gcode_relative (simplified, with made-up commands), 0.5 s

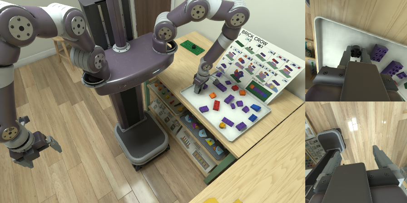R 239 -499 236, 0 0 -100, 0 -100 0, 94. L 210 359 25, 0 0 -100, -14 99 0, 30. Base. Camera 654 -273 866, -51 32 -80, 55 83 -2

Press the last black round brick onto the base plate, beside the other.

T1 G91 G1 X0.4 Y-0.3 Z-0.2
T2 G91 G1 X-36.5 Y25.5 Z39.7 A0.0 B0.0 C0.0 S0.0
